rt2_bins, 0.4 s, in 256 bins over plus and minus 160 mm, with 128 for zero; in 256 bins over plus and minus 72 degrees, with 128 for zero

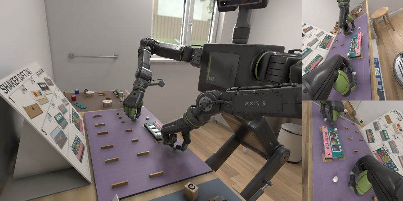R 436 -133 7, 1 -1 -100, 71 71 0, 0, tips 18 37 106, 18 60 107, 6 44 67, -10 42 60, -22 41 54. L 389 134 9, 1 1 -100, -49 87 0, 2, tips 18 -34 106, 18 -57 108, 6 -45 63, -10 -43 56, -22 -42 51. Base. Camera 683 568 345, -40 -86 -31, -91 40 5

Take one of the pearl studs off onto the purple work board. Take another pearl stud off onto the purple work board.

0 128 128 128 128 128 128 241 128 124 128 128 132 129 128 128 128 128 128 128 128 128 128 128 129 127 128 128 128 234 128 136 130 127 119 130 128 128 128 128 128 128 128 128 128 128 128 128
